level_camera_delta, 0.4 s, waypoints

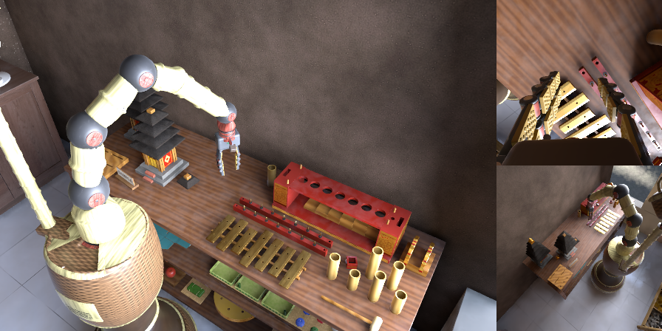R -100 1187 1308, 0 100 0, 94 0 35, 56. Base. Camera 1422, -1 67 74, 100 2 0

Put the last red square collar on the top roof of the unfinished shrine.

R499500500500500500500 B489447500
